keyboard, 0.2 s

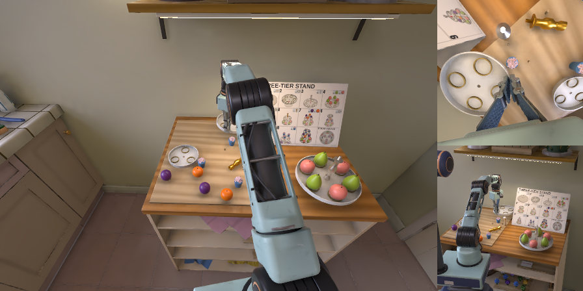R 41 531 709, 0 100 0, -42 0 -91, 2. Base. Camera 620, 0 67 74, 100 0 0

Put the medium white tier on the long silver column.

> a10 r29 s33 q2 x2
